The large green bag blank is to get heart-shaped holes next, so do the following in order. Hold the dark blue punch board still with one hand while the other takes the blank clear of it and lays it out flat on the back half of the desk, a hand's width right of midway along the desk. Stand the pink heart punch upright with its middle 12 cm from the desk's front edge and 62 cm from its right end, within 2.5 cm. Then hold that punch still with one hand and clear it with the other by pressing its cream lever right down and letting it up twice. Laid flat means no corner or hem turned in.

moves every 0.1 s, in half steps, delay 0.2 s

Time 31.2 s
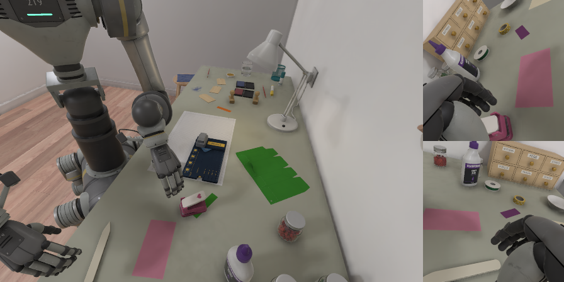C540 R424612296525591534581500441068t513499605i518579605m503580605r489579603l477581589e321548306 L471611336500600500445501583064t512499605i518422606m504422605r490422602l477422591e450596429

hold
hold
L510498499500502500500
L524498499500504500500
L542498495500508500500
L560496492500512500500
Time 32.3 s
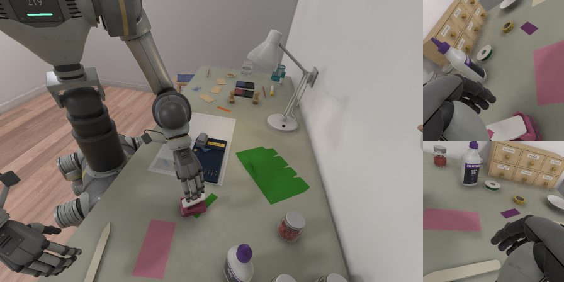C540 R424612296525591534581500441068t513499605i518579605m503580605r489579603l477581589e321548306 L487613335499600500454500589069t512502605i518419606m504420605r490419602l477419589e461593429

L504542496
L502534498
L500530500
L500528500
L500526500
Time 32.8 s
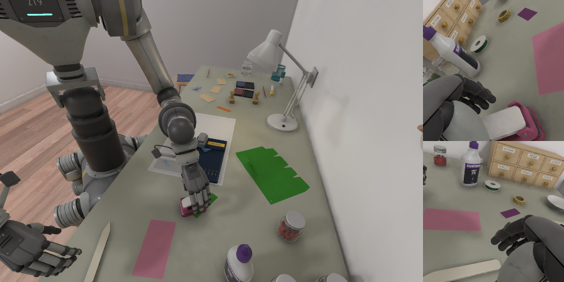C540 R424612296525591534581500441068t513499605i518579605m503580605r489579603l477581589e321548306 L490624333500600500455500589069t512502605i518419606m504420605r490419602l477419589e461593429

L500518500
L500508502
hold
hold
hold
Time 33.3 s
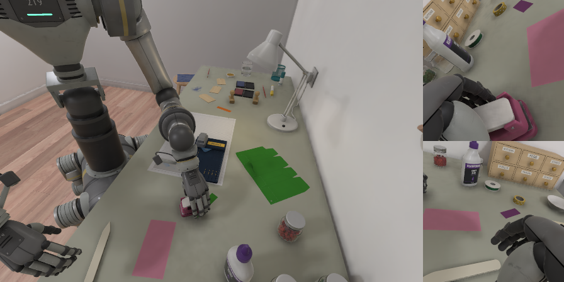C540 R424612296525591534581500441068t513499605i518579605m503580605r489579603l477581589e321548306 L490630333500600500455500589069t512502605i518419606m504420605r490419602l477418589e459594430

Lt500501500l500499499
Lt500497500i500503500m500504500r500503500l500502501
Lt500496500i500504500m500505500r500505500l500501501
Li500504500l500504502
Lt500496500i500504500m500505500r500505500l500503501
Lt500496500i500504500m500505500r500505500l500504502
Lt500496500i500504500m500505500r500505500l500505501
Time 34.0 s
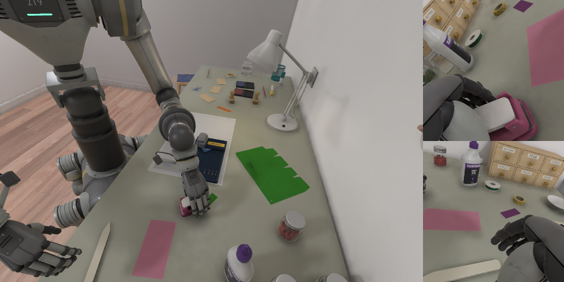C540 R424612296525591534581500441068t513499605i518579605m503580605r489579603l477581589e321548306 L490630333500600500455500589062t513498605i518423606m504424605r490424602l477420590e459594430

Lt500496500i500504500m500505500r500505500l500505500
Lt500496500i500504500m500505500r500505500l500505500
Li500504500m500505500r500505500l500505500
Lt500496500i500505500m500505500r500505500l500505500
Lt500496500i500505500m500505500r500505500l500505500
